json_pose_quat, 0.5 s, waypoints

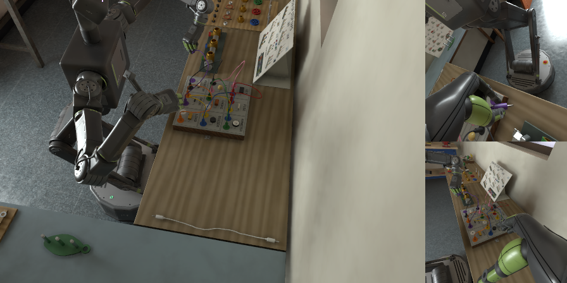R 323 -279 377, -31 38 -87, 77 64 1, 96, tips 15 -12 123, 21 106 124, 4 106 125, -13 107 122, -28 104 102. L 368 293 149, 11 1 -99, 67 74 8, 2, tips 16 -35 125, 16 -57 126, 6 -45 63, -10 -42 57, -22 -42 52. Base. Camera 531 -1047 1247, -2 59 -81, 100 7 2
{"right": {"position": [0.323, -0.279, 0.377], "rotation": [0.231, -0.410, -0.875, -0.112], "gripper": 0.096, "thumb": [0.015, -0.012, 0.123], "index": [0.021, 0.106, 0.124], "middle": [0.004, 0.106, 0.125], "ring": [-0.013, 0.107, 0.122], "little": [-0.028, 0.104, 0.102]}, "left": {"position": [0.368, 0.293, 0.149], "rotation": [0.052, 0.358, 0.932, 0.025], "gripper": 0.002, "thumb": [0.016, -0.035, 0.125], "index": [0.016, -0.057, 0.126], "middle": [0.006, -0.045, 0.063], "ring": [-0.010, -0.042, 0.057], "little": [-0.022, -0.042, 0.052]}, "base": [0.000, 0.000, 0.000]}

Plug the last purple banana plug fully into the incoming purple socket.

{"right": {"position": [0.323, -0.279, 0.378], "rotation": [0.230, -0.410, -0.875, -0.111]}, "left": {"position": [0.364, 0.216, 0.154], "rotation": [0.204, 0.334, 0.917, -0.077], "gripper": 0.000, "thumb": [0.018, -0.055, 0.118], "index": [0.020, -0.038, 0.118], "middle": [0.006, -0.045, 0.064], "ring": [-0.010, -0.043, 0.056], "little": [-0.022, -0.042, 0.051]}}
